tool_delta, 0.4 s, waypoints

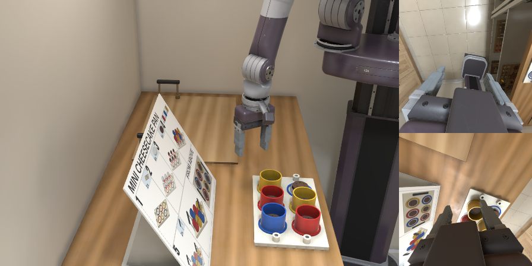R 143 617 1067, -1 100 2, 90 0 43, 68. L 662 500 827, 0 100 0, -95 0 32, 94. Base. Camera 1594, 0 47 88, 100 0 0

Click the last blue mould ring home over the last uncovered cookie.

R637445505499504498500 L500501500500500500500 B500500500
